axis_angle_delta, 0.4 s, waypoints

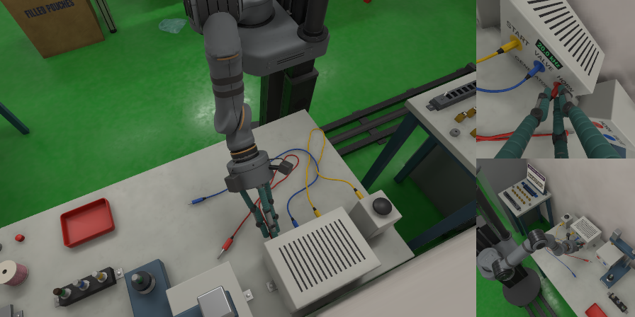R 281 600 78, -1 73 -69, 0 69 73, 18. Base. Camera 425 791 815, -18 -49 -86, -92 40 -4

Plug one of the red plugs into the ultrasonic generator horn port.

position: -0.1 0.1 0.2; rotation: 0.97 -0.12 0.21 1.9; gripper: 0.0
base: 0.0 0.0 0.0
